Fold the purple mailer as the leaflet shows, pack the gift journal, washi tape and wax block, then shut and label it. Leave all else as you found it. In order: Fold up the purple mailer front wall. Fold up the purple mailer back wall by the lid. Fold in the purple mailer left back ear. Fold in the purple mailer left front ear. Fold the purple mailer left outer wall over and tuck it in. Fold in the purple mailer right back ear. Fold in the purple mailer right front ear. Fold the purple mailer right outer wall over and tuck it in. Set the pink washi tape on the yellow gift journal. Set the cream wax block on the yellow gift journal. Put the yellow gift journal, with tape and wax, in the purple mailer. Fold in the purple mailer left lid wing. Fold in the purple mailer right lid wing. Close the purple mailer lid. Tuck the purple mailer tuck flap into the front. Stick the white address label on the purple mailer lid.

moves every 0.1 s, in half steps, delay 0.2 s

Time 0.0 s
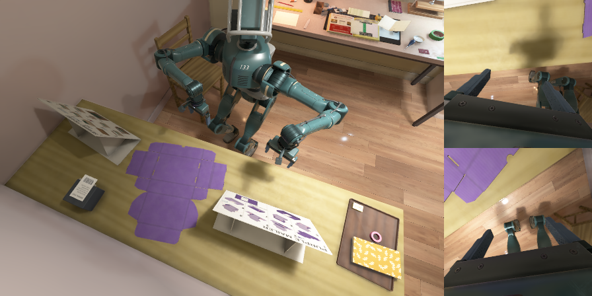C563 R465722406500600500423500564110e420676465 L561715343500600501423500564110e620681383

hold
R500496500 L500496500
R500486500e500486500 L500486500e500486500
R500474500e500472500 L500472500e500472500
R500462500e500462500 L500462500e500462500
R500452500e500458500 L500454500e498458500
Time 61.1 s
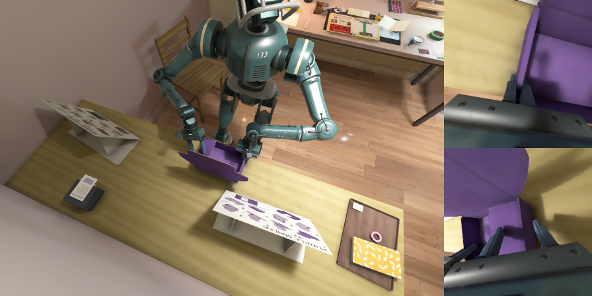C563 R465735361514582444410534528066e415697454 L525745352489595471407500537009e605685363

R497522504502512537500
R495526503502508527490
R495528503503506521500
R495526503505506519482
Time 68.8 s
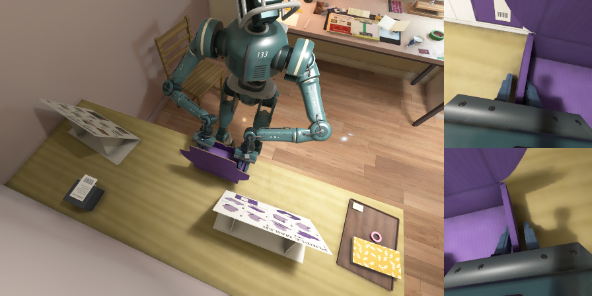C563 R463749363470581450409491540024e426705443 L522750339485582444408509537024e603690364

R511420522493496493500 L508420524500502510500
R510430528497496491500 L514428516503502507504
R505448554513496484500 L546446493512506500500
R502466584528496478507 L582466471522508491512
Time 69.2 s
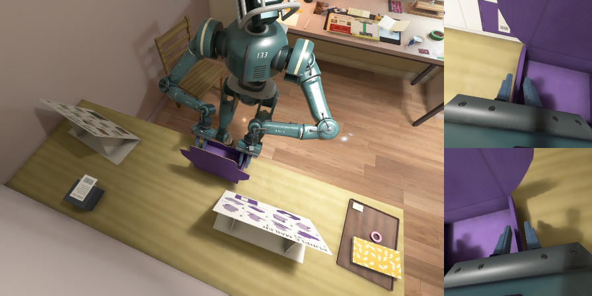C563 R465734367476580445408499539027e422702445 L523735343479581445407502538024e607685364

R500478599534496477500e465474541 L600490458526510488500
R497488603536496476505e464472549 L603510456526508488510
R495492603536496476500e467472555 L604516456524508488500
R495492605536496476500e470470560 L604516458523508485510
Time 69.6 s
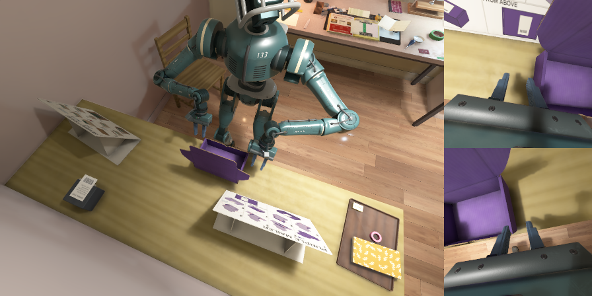C563 R465727385491592462407506536038e416697451 L541729337481590460410501544041e623675367

R495490605536496476500e471466562 L606516459523508485500
R496490597534496477500 L604518458523508485508
R498494561523498485500 L606518457525508486500
R500500522 L606518457525508486500
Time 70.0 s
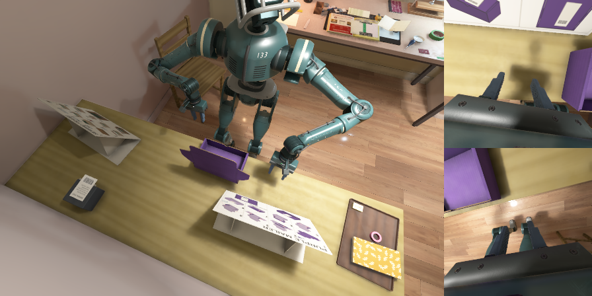C563 R464724408509599488408513536039e409690464 L564733327489597478413501549060e635668374

L604516456523508485500
L598514459521508485500e491494490
L561508476513504492500
hold
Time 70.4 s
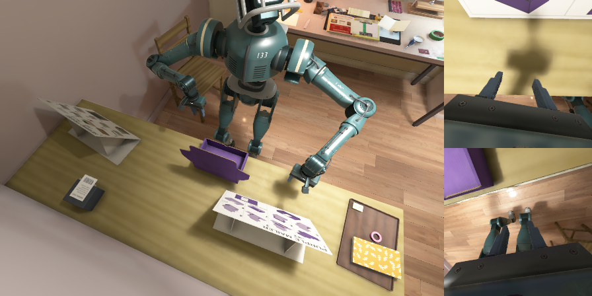C563 R464724413513599494408514537039e407687469 L588736318498600497416500554063e637667376

L502502500
hold
hold
hold
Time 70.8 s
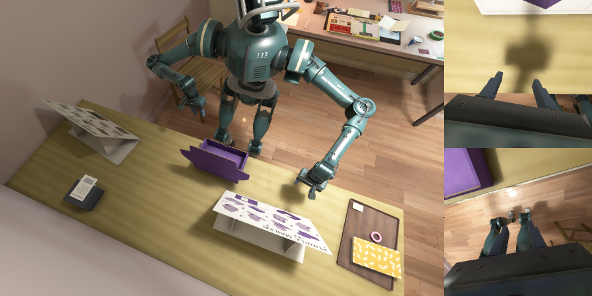C563 R464724413513599495408514537039e407687469 L593737316500600500416500555063e636666375

R500500500
B500502499
B500506499
B499509498
B499512497
B499514497
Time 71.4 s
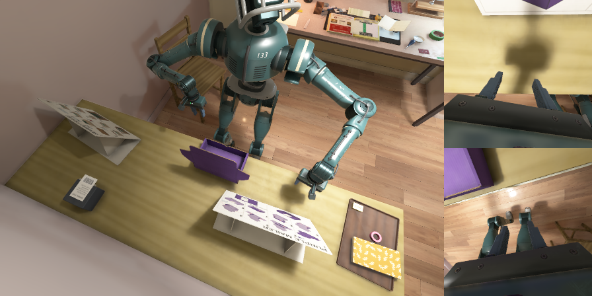C563 R465724413513599495408514537039e408687469 L593737316500600500417500555063e637666374

B500517497
B500519496
B499522495
B499524494
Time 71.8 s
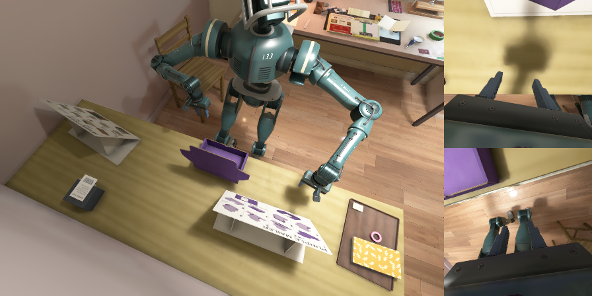C563 R470724412513599494408514538039e414687468 L598737313500600500417500556063e642666372

B499526494
B499528494
B499531494
B499533493
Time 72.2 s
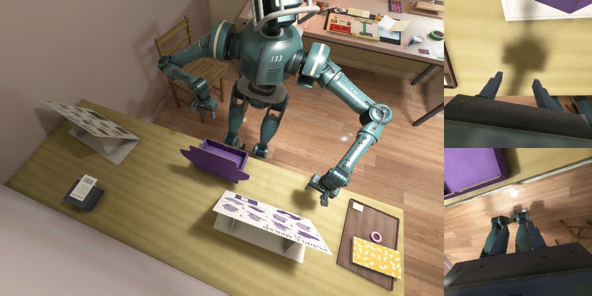C563 R479724409513599494409514539039e424687467 L605737309500600500418500557063e650666366

B499534492
B499535492
B499535492
B499536492
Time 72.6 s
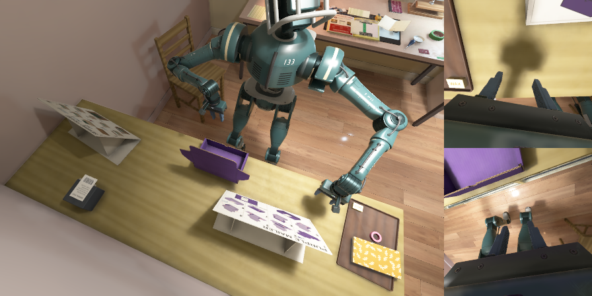C563 R492724406513599494410514541039e437687464 L615737302500600500419500559063e662666359

B499538492
B499539492
B499539492
B498539491
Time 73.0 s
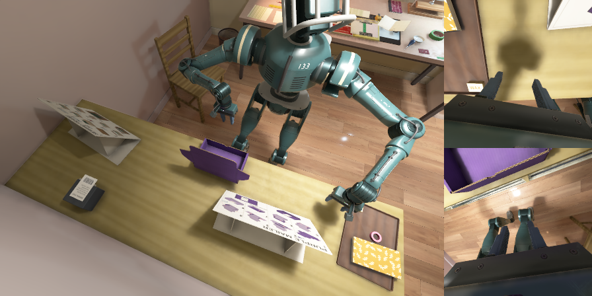C563 R505724401513599494411514543039e453687461 L626737294500600500421500561063e675666350

B498539491
B499538492
B499537492
B499537492
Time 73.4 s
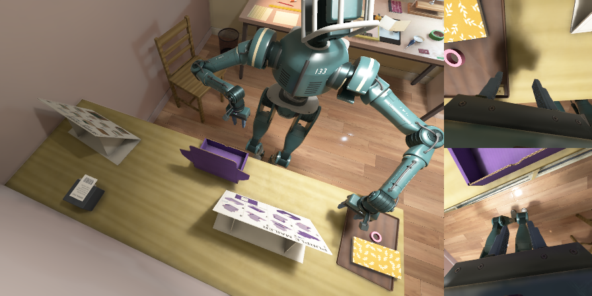C563 R520724396512599493412514546039e469687457 L639737286500600500422500563063e688666340

B499536492
B499535492
B499534493
B499532493
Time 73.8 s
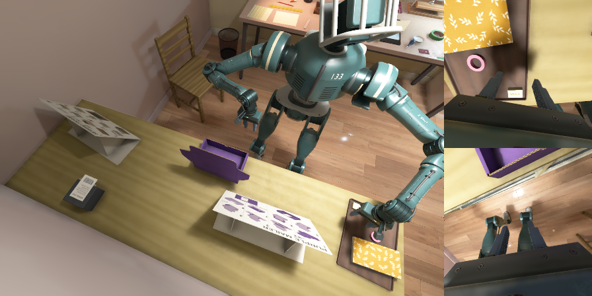C563 R534724391512599493413514548039e484687453 L650737278500600500424500565063e700666331

B499530493
B499528494
B499526495
B499524495
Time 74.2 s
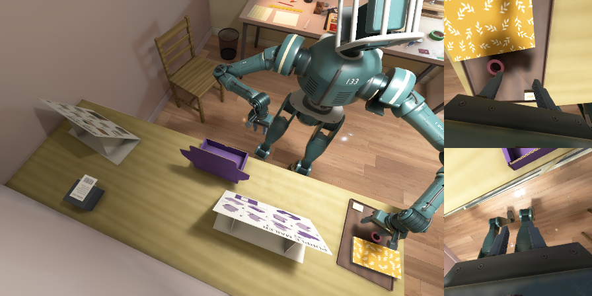C563 R546724386512599493415514550039e498687449 L659737270500600500425500567063e711666322

B499522495
B500519496
B500517496
B499514497
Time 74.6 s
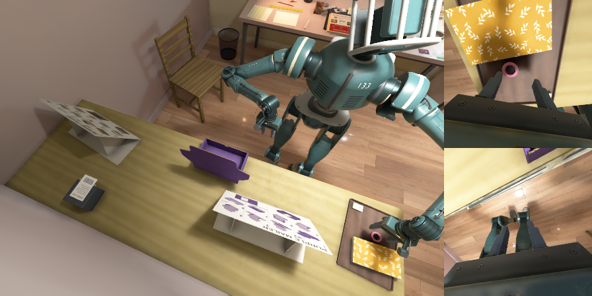C563 R555724382512599493415514551039e508687446 L666737265500600500427500568063e719666316

B499511497
B500509498
B500506499
hold
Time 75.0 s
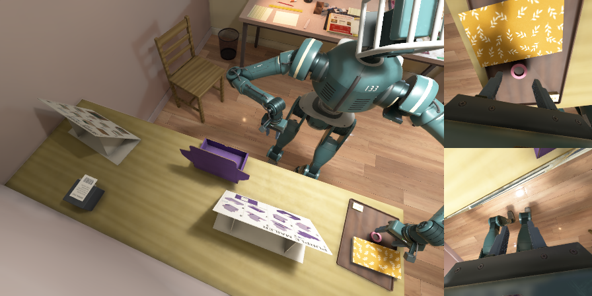C563 R560724379512599492416514552039e514687444 L670737261500600500427500569063e723666312

hold
hold
hold
hold
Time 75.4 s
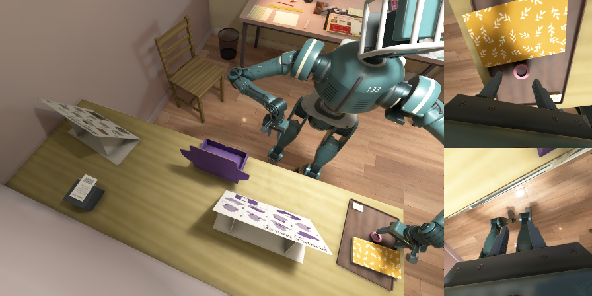C563 R561724379512599492416514552039e515687444 L671737260500600500427500569063e724666311

hold
L500506502
L495534507
L488562512500502500500
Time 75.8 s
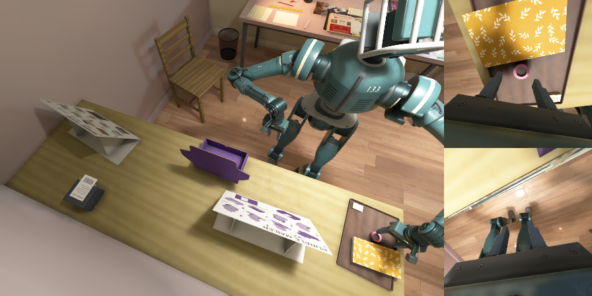C563 R561724379512599492416514552039e515687444 L671737260500600500427500569063e724666311

L490558509
L498538502
L500528500
L500526500
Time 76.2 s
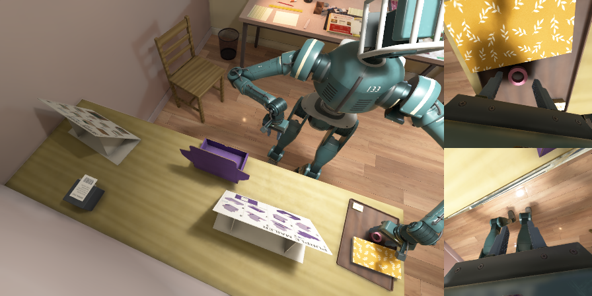C563 R561724379512599492416514552039e515687444 L670747262500600500428500569063e723670310

L500516500
hold
hold
L500500500500500500495
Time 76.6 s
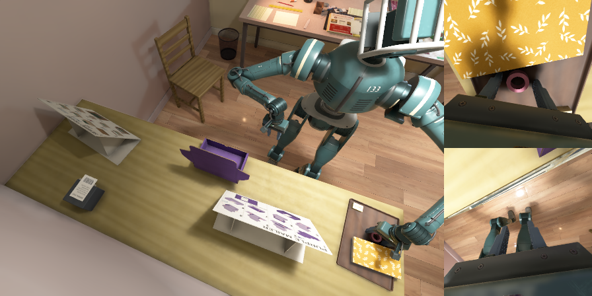C563 R561724379512599492416514552039e515687444 L670752262500600500428500569063e721672310

hold
L500500500500500500495
hold
L500500500500500500495
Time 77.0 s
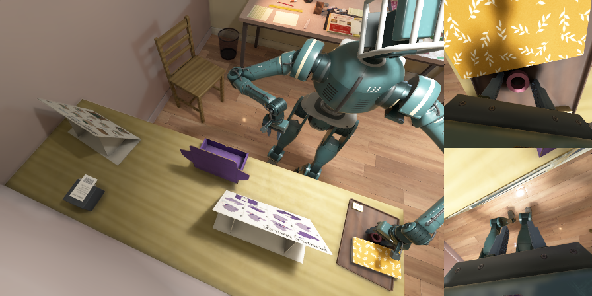C563 R561724379512599492416514552039e515687444 L670752262500600500428500569058e721672310

hold
L500500500500500500495
hold
L500500500500500500495
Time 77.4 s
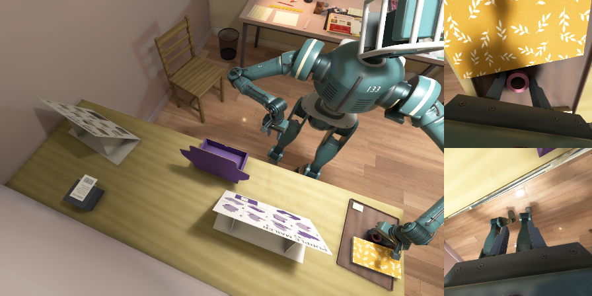C563 R561724379512599492416514552039e515687444 L670752262500600500428500569048e721672310

hold
L500500500500500500495
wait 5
L500498500
L500492500
L500482500
L500462500
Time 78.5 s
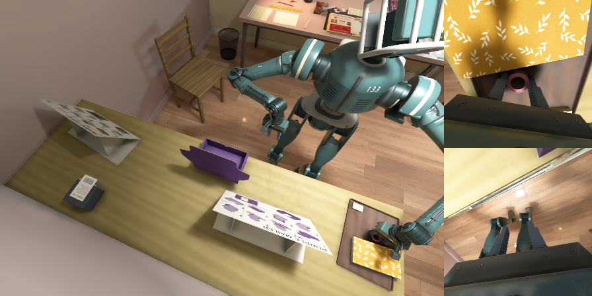C563 R561724379512599492416514552039e515687444 L670752262500600500428500569042e721672310

L500448500
L500466500
L500488500
L500500500
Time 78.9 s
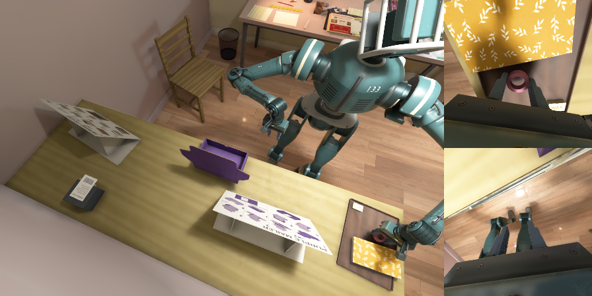C563 R561724379512599492416514552039e515687444 L670745262500600500428500569042e723669311

hold
L501500494
L505496468
L510490439
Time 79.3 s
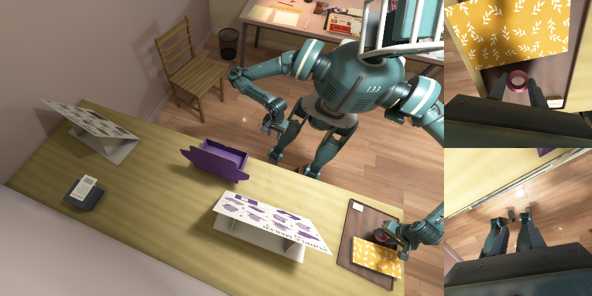C563 R561724379512599492416514552039e515687444 L670743262500600500428500569042e723669311

L512486425
L514490427
L514502429
L511516433
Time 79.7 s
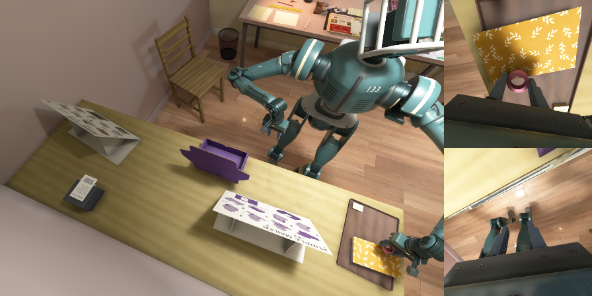C563 R561724379512599492416514552039e515687444 L672741249500600501428499569042e718670307

L507520459
L502520486
hold
L500504500500500500515
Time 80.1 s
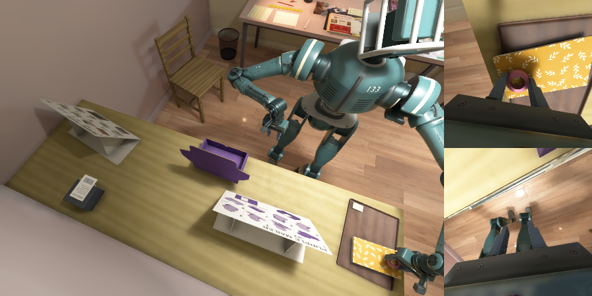C563 R561724379512599492416514552039e515687444 L674744238500600500428500569042e707672303

Le500492500
hold
hold
L500496500
